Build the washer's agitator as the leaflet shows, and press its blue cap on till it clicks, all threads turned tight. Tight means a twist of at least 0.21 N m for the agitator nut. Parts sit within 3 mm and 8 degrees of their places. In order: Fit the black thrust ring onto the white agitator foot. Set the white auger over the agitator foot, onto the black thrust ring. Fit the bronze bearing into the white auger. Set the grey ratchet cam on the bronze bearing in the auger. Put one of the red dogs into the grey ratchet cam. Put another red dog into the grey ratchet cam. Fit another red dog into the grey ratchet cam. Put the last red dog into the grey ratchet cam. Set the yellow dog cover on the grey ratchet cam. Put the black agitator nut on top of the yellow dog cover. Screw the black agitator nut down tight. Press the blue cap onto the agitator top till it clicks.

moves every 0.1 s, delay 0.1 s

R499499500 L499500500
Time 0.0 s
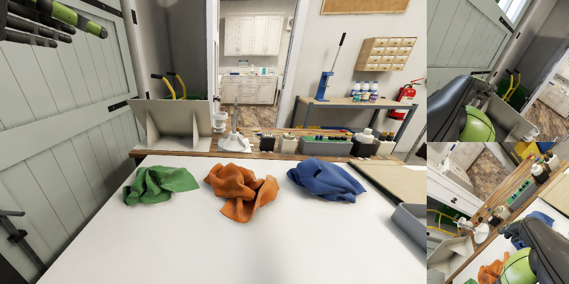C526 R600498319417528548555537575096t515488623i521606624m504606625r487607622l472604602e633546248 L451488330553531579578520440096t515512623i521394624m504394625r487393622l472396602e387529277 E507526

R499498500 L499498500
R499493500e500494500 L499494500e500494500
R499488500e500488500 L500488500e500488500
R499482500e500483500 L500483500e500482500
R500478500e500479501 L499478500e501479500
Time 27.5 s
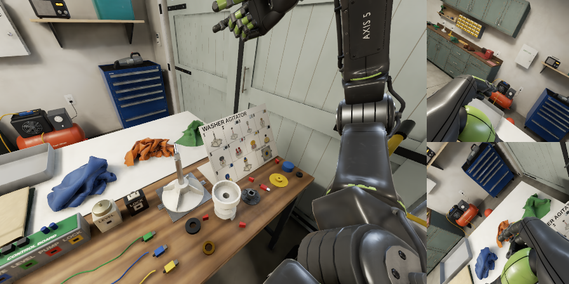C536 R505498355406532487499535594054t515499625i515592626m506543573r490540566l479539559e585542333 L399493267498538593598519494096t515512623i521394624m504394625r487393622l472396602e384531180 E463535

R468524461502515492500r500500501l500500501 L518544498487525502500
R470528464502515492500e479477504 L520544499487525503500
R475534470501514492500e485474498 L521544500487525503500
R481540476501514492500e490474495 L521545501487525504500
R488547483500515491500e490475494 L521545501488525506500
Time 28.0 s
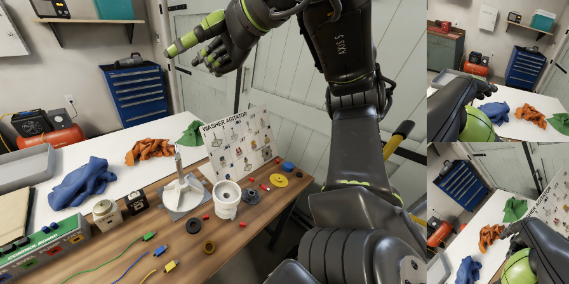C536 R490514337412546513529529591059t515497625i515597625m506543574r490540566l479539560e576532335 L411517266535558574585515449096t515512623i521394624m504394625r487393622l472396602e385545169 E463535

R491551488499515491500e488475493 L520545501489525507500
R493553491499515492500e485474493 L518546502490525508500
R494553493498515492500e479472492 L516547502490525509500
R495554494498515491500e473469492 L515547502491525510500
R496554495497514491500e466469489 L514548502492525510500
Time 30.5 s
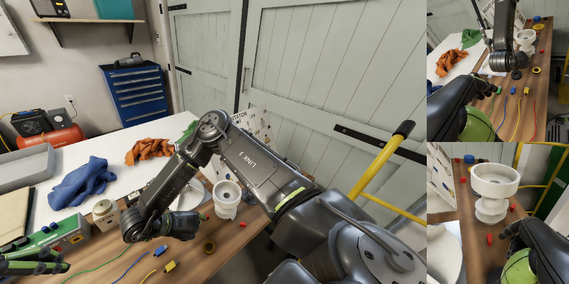C536 R483640329500589546600500501059t515497625i515597625m506543574r490540566l479539560e506555337 L433588264532594491474500403096t515512623i521394624m504394625r487393622l472396602e381557177 E463535

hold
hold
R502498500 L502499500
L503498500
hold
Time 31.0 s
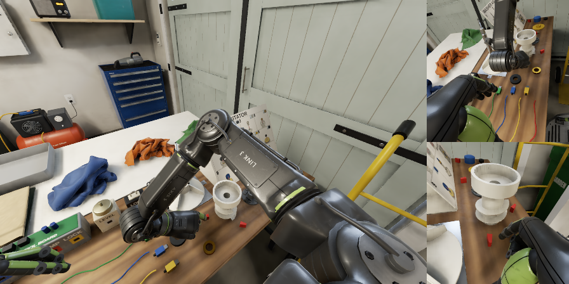C536 R483639329500589546600500501059t515497625i515597625m506543574r490540566l479539560e506554337 L433588264532594491474500403096t515512623i521394624m504394625r487393622l472396602e381557177 E463535

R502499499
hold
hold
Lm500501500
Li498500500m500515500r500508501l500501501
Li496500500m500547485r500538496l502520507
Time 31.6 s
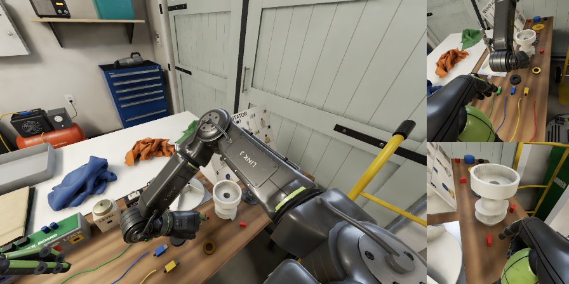C536 R483639329500589546600500501059t515497625i515597625m506543574r490540566l479539560e506554337 L433587264532594491474500403096t515512623i521394624m504395625r487393622l472396602e381557177 E463535

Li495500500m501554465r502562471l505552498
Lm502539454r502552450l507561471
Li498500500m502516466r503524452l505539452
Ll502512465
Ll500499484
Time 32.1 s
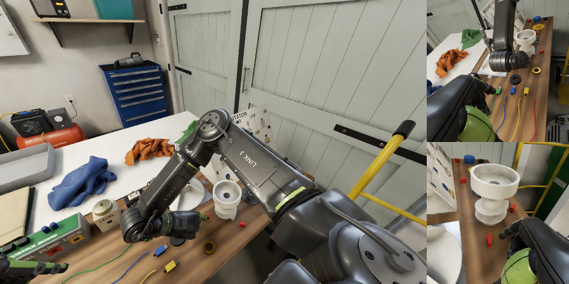C536 R483639329500589546600500501059t515497625i515597625m506543574r490540566l479539560e506554337 L433587264532594491474500403072t515512623i516396624m506455579r490460575l479462577e381557177 E463535

Ll501500497
R499499499 L500501502t500489501i500511501l500499497
R496498496500501500500 L498505505500499501500i500511502
R491497491 L493509512500497500500t500486501i500513501e499499504
R486496486 L486512520500496500500t500487501i500513501m500500498r500499499l500500499
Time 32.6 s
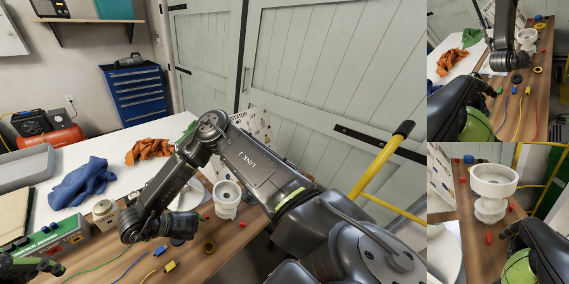C536 R482639327500589546600500500059t515497625i515597625m506543574r490540566l479539560e505555336 L432589266532595492475500403056t515502624i515405625m506457575r490460566l478461560e381557178 E463535

R483496483 L480515528501495500500t500495500i500503500m500500499r500499500
R482496482 L476518534500494500500t500487500i500511500m500500499r500500499
R485498485 L473519538500493500500t501472496i502527496m500500497r500500497l501500497
R489499489499500500500 L472520539501492501500t500504499i500497499m500500501r500500501l501500500
R495500494 L473521538501492501500t500514500i499486500
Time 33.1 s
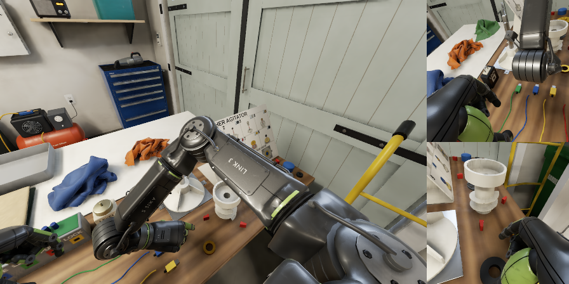C536 R473638319500589545600500500059t515497625i515597625m506543574r490540566l479539560e497556331 L419599283533594495485500401018t516476624i516431625m506457572r490460564l479461558e379560188 E463535

L474523538500493501500r500500502l500500502
L476523535500493500500e499508525
R501499500 L479521530501494500500e500506521
L483516523501495501500
L489511515
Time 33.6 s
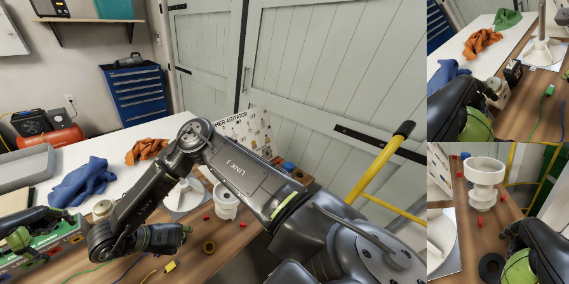C536 R472638318501589545600499500059t515497625i515597625m506543574r490540566l479539560e496557330 L406611301533594499497500400046t515496624i515412626m506457574r490460566l479461560e378565201 E463535

L495505508501498501500
hold
L501499500
L501499499500500500500
hold
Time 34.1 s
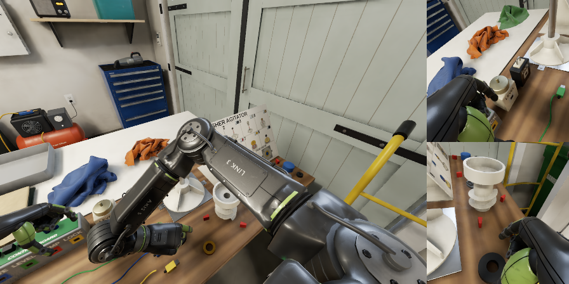C536 R472638318501589545600499500059t515497625i515597625m506543574r490540566l479539560e496557330 L403614304533595500500500400047t515496624i515412626m506457574r490460566l479461560e378566205 E463535

hold
hold
hold
L502498500
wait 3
R501504500
R500510500
R500517500501500501500
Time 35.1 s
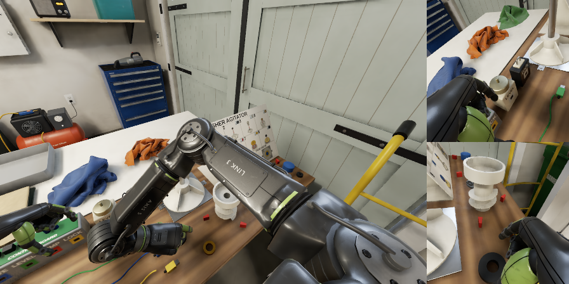C536 R472639318501589545600500500059t515497625i515597625m506543574r490540566l479539560e496557330 L403613304533594500500500400047t515496624i515412626m506457574r490460566l479461560e378566205 E463535

R501520500
R501517499
R501511499
R501505500
hold
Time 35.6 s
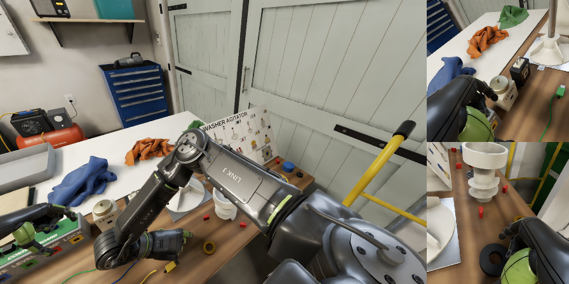C536 R471647318500589546600500500059t515497625i515597625m506543574r490540566l479539560e494563328 L403613304533594500500500400047t515496624i515412626m506457574r490460566l479461560e378566205 E463535

hold
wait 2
R501500500
R501502500
R501503500
R502502499
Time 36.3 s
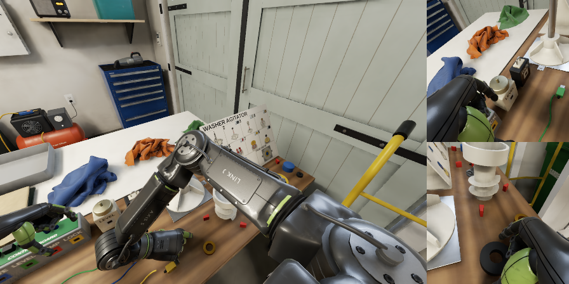C536 R471649318500589546600500500059t515497625i515597625m506543574r490540566l479539560e494564328 L403613304533594500500500400047t515496624i515412626m506457574r490460566l479461560e378566205 E463535

R501499500
R501499500t499500500
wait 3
Rt499501500
Ri500498500
R502498500499499500500t499505500i500494500
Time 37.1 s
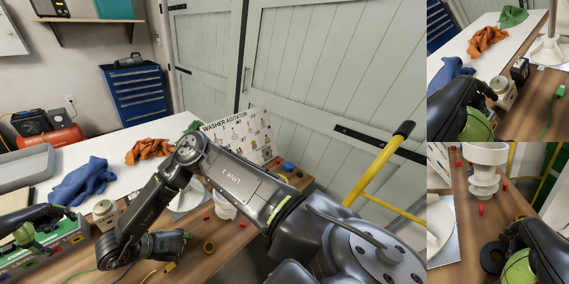C536 R471649318500589546600500500059t516496625i515597625m506543574r490540566l479539560e494564328 L403613304533594500500500400047t515496624i515412626m506457574r490460566l479461560e378566205 E463535

R503498499
R503498500t500504500i500495500
Rt500504500i500494500
R502499500t500504500i500494500
Rt500504500i500495500
